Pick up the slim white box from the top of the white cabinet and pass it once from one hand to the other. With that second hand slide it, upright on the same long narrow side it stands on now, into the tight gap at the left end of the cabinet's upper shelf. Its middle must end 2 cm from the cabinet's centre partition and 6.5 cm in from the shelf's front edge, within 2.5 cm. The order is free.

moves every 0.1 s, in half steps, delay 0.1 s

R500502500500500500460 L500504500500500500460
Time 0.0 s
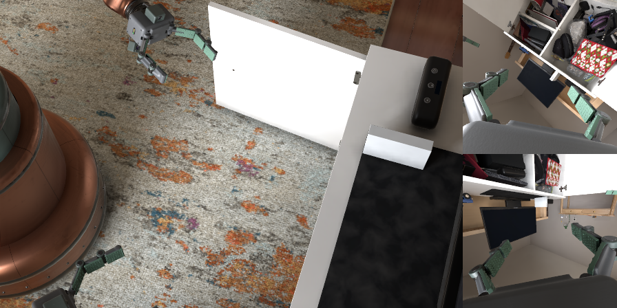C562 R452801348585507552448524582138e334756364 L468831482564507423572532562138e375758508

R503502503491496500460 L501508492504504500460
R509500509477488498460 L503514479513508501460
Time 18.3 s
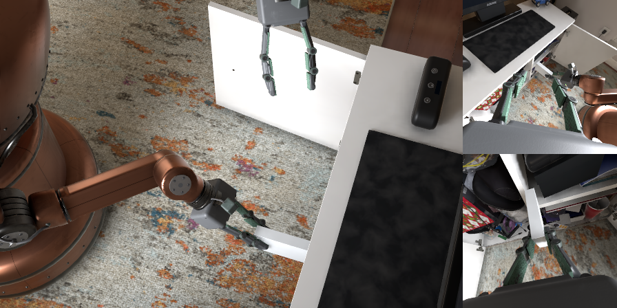C562 R507877397567571478469500405024e378829388 L522798448511571430401500484066e453790548

hold
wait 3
L498500499
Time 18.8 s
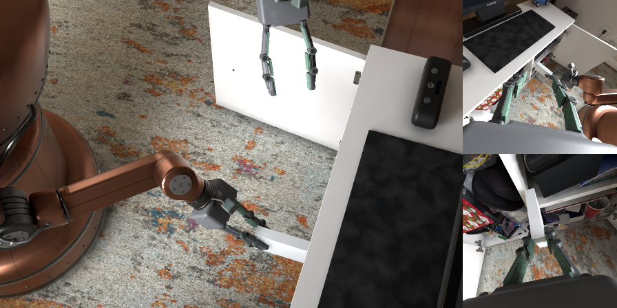C562 R507877397567571478468500405024e378829388 L522798448511571430401500484066e453790548

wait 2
R511502496
R521502492
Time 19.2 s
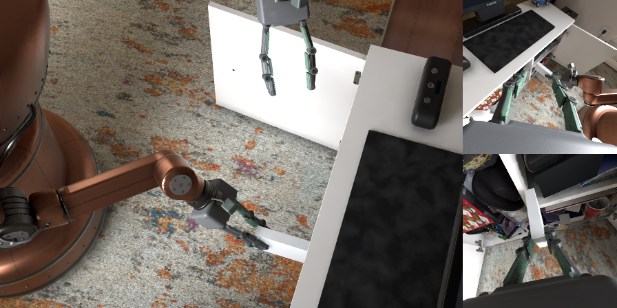C562 R507877397567571478468500405024e378829388 L522797448511571430401500484066e453790548

R534502489
R539502487
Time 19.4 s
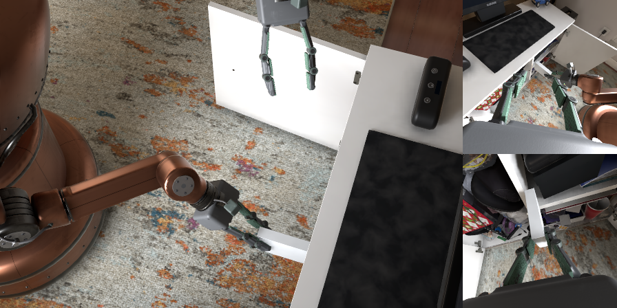C562 R510877396567571478468500405024e381829388 L522797448511571430401500484066e453790548

R542502486
R544502485
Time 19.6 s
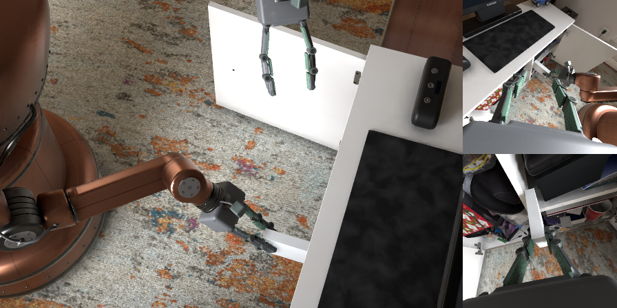C562 R513878395567571478468500405024e384828387 L522797448511571430401500484066e453790548

R544502485
R549502485
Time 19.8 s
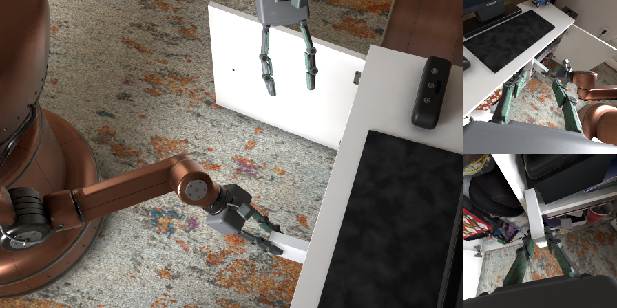C562 R517878394567571478468500405024e388827387 L522797448511571430401500484066e453790548

R549502485
R552500482
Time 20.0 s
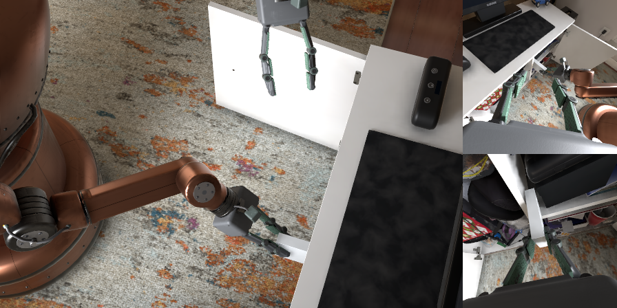C562 R520878393567571478468500405024e390826387 L522797448511571430401500484066e453790548

R550500483
R547502484
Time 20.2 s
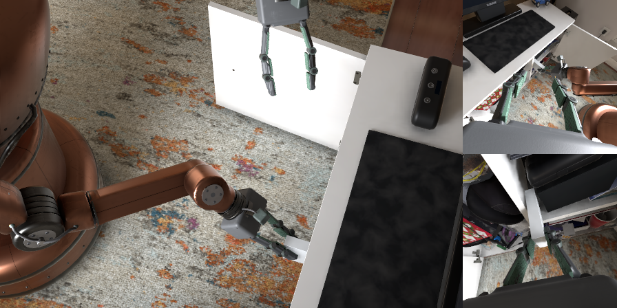C562 R525878391567571478468500405024e396823386 L522797448512571430401500484066e453790548

R542504486
R536504488
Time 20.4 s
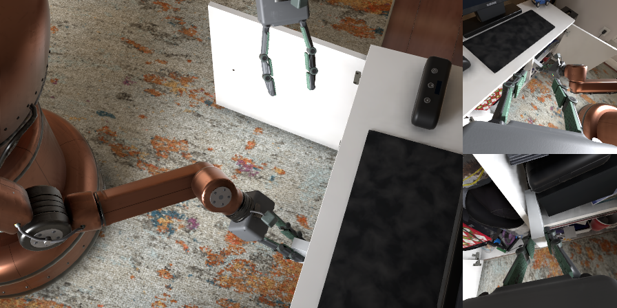C562 R528878390567571478468500405024e398823386 L522797448512571430401500484066e453790548

R523502493
R511502496
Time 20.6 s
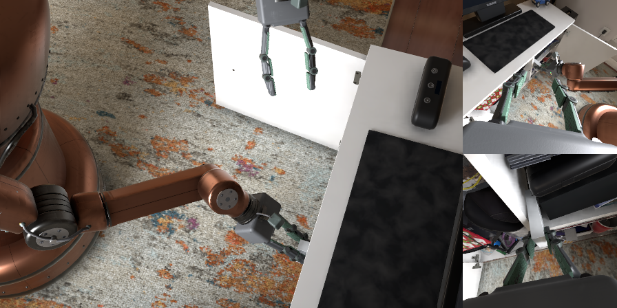C562 R531878389567571478468500405024e402820385 L522797448511571430401500484066e453790548

hold
hold
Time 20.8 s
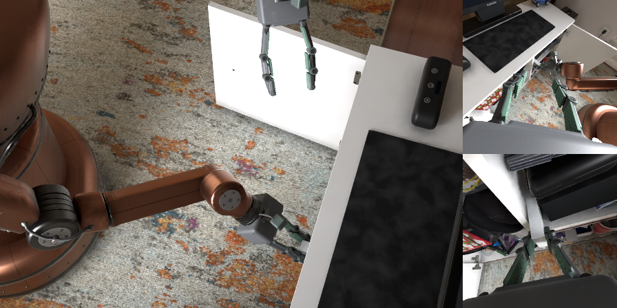C562 R532878388567571478468500405024e403820385 L522797448511571430401500484066e453790548

hold
R499500502498500499513
hold
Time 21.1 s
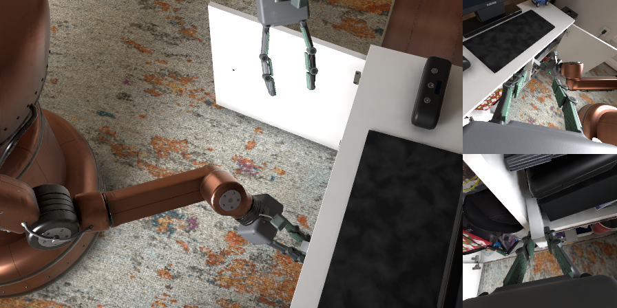C562 R532878388567571478468500405024e403820385 L522797448511571430401500484066e453790548

R497502501
R493504501
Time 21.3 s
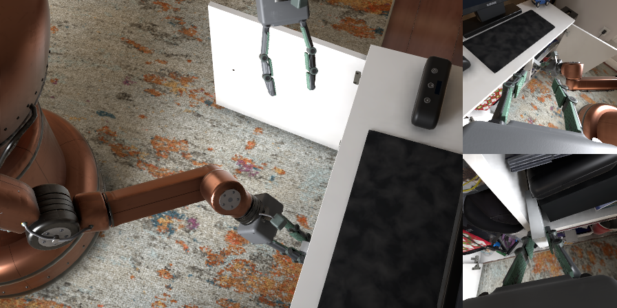C562 R532878389567570477468500405035e402820385 L522797448511571430401500484066e453790548

R477504507
R461502513e461518498
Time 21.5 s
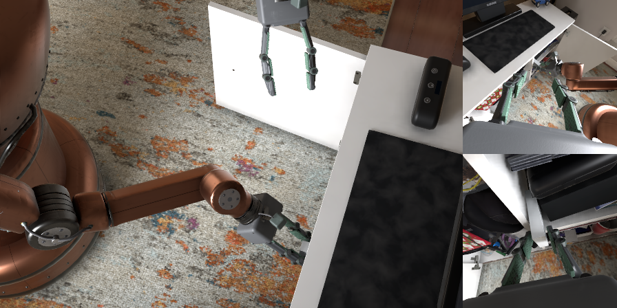C562 R531878389567570477468500405037e402820385 L522797448511571430401500484066e453790548

R448502518
R446502517
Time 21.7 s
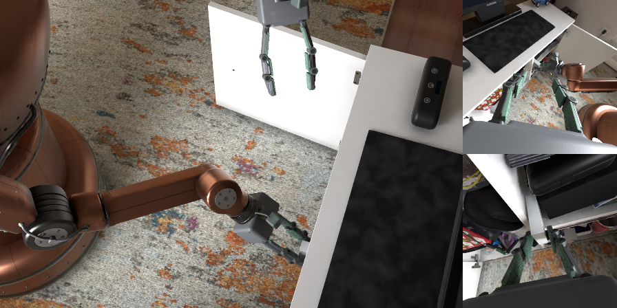C562 R529878390567570478468500405037e399822385 L522797448511571430401500484066e453790548

R460502515
R477502507500502500463
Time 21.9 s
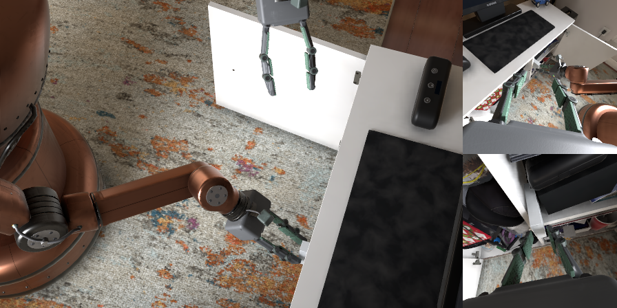C562 R524878391567570477468500405037e395824385 L522797448511571430401500484066e453790548

hold
R497502503
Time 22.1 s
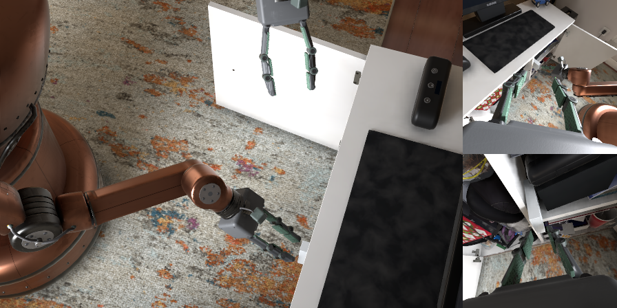C562 R521878392567570477468500405034e392825386 L522797448511571430401500484066e453790548

R497502501
hold
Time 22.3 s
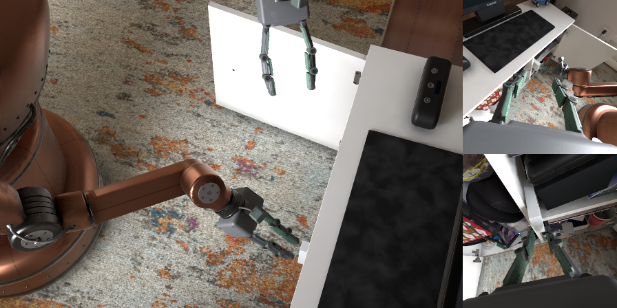C562 R521878392567570477468500405019e392825386 L522797448511571430401500484066e453790548

R511502496
R524502491
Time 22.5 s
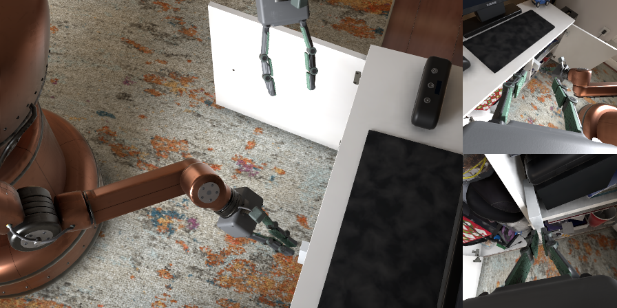C562 R521878392567570477468500405001e392825386 L522797448511571430401500484066e453790548

R539500487
R543500487
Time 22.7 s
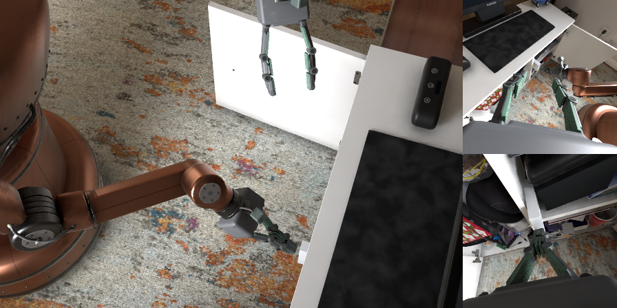C562 R522878392567570477468500405000e393824386 L522797448511571430401500484066e453790548

R546500486
R544502485
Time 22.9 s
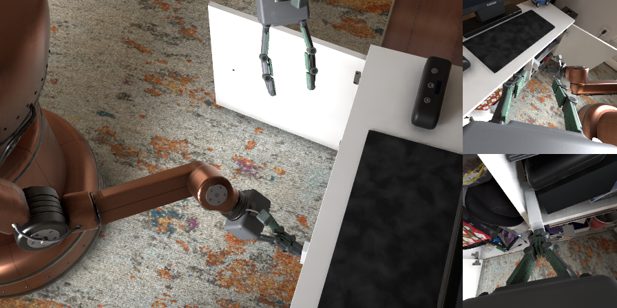C562 R527878390567570477468500405000e399822386 L522797448511571430401500484066e453790548

R544502485
R539502487
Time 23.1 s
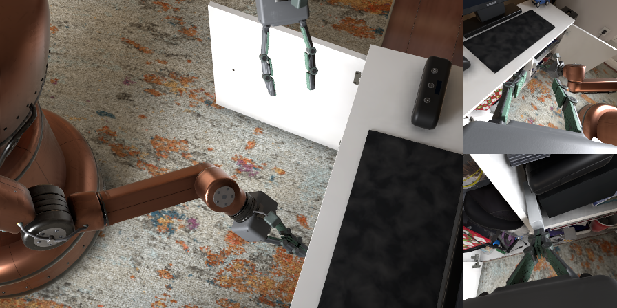C562 R530878389567570477468500405000e401821385 L522797448511571430401500484066e453790548

R528500491
hold
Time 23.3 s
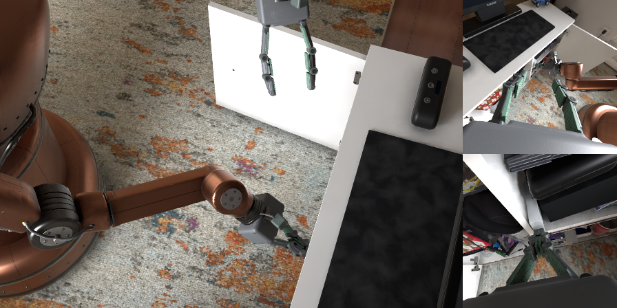C562 R533878388567570477467500405000e404819385 L522797448512571430401500484066e453790548

hold
hold
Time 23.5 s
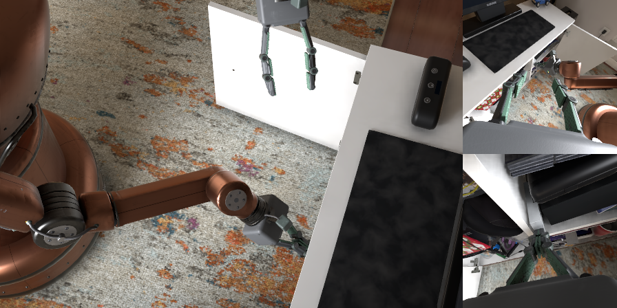C562 R535878388567571477468500405000e406818385 L522797448511571430401500484066e453790548

R480500506
R457498513500500500540
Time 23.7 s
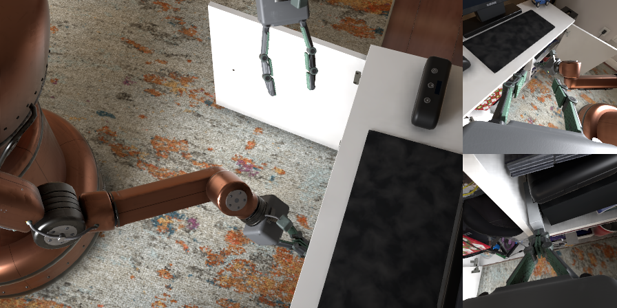C562 R535878387567571477468500405000e406818385 L522797448511571430401500484066e453790548

R423492524500500500540e422540502
R401484534500500500540
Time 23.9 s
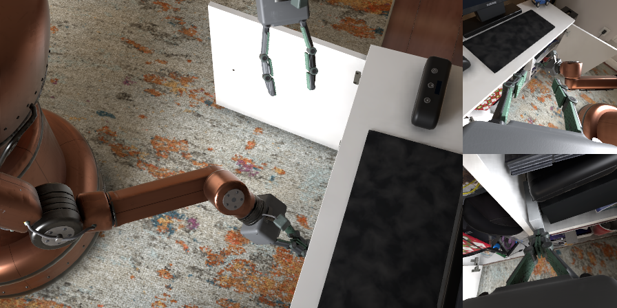C562 R531878389567571477468500405000e400821385 L522797448511571430401500484066e453790548

R386476538500500500540
R384470537500500500540
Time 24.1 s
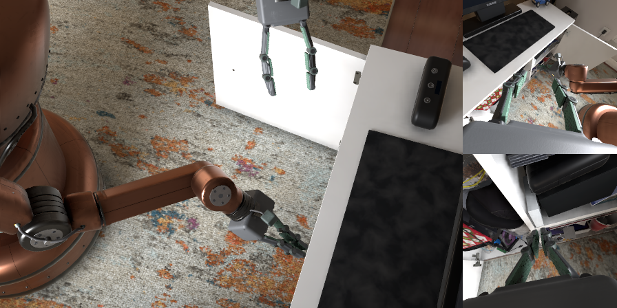C562 R522876392567571477468500405016e391825386 L522797448511571430401500484066e453790548

R402470532500500500540
R425474525500500500537
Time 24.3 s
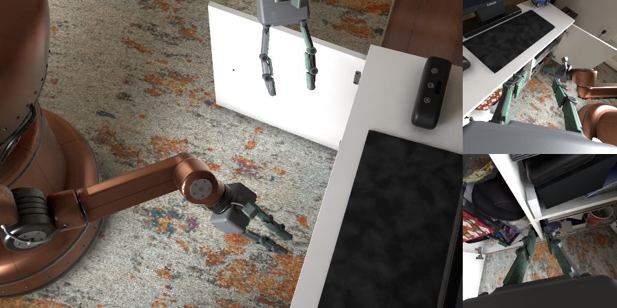C562 R515874394567571478468500405029e386827387 L522797448511571430401500484066e453790548

R456484515
hold
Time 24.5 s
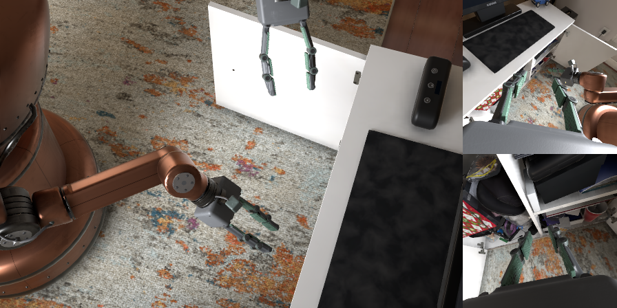C562 R507871397567571478468500405052e377829389 L522797448511571430401500484066e453790548

hold
hold
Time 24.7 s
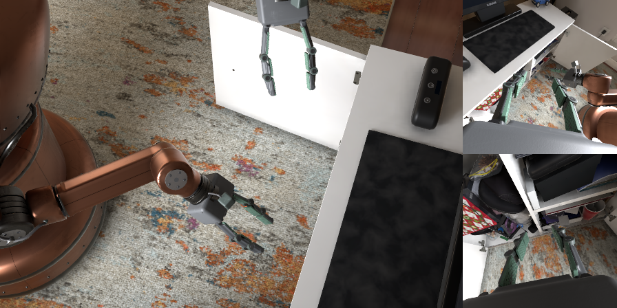C562 R505871397567571478468500405065e376829389 L522797448511571430401500484066e453790548

hold
hold
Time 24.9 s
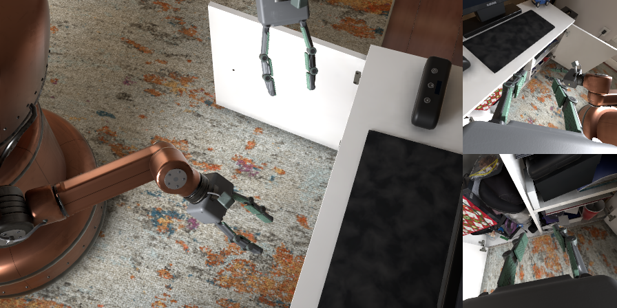C562 R505871397567571478468500405066e376829389 L522797448511571430401500484066e453790548

hold
hold
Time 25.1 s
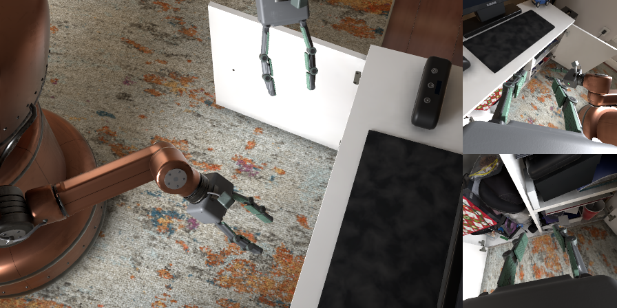C562 R505871397567571478468500405066e376829389 L522797448511571430401500484066e453790548

hold
hold
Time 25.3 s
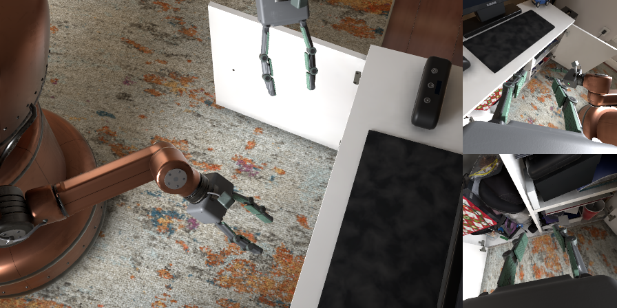C562 R505871397567571478468500405066e376829389 L522797448511571430401500484066e453790548

hold
hold
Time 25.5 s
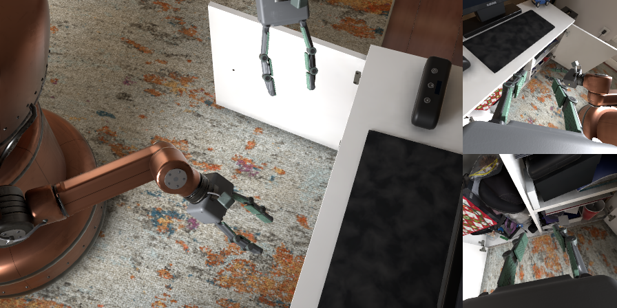C562 R505871397567571478468500405066e376829389 L522797448511571430401500484066e453790548

done
